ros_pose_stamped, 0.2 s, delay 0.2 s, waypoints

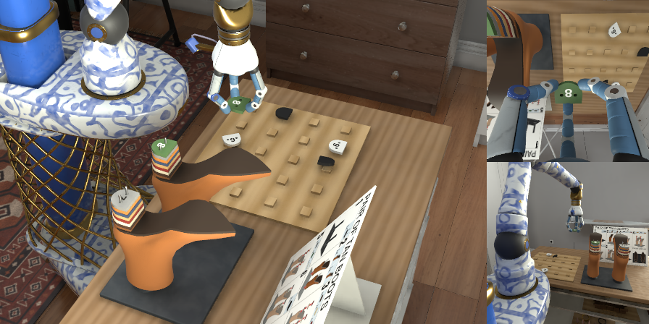R 472 -172 287, 1 0 -100, 54 84 1, 36, tips 0 -25 146, 23 13 146, -23 13 146. Base. Camera 882 -1193 1100, -27 70 -66, 94 35 -2
pose: {position: {x: 0.4725, y: -0.1717, z: 0.2871}, orientation: {x: 0.283, y: 0.959, z: 0.003, w: 0.003}}
gripper: {position: 0.0360}
thumb: {thumb_x: 0.0000, thumb_y: -0.0249, thumb_z: 0.1460}
index: {index_x: 0.0229, index_y: 0.0131, index_z: 0.1461}
middle: {middle_x: -0.0230, middle_y: 0.0134, middle_z: 0.1462}
base: {forward: 0.0000, left: 0.0000, turn_left: 0.000}

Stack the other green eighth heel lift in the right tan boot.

pose: {position: {x: 0.4403, y: -0.2930, z: 0.3008}, orientation: {x: 0.280, y: 0.960, z: 0.000, w: 0.003}}
gripper: {position: 0.0215}
thumb: {thumb_x: 0.0000, thumb_y: -0.0111, thumb_z: 0.1402}
index: {index_x: 0.0049, index_y: 0.0029, index_z: 0.1373}
middle: {middle_x: -0.0047, middle_y: 0.0028, middle_z: 0.1372}
base: {forward: 0.0009, left: 0.0000, turn_left: 0.000}
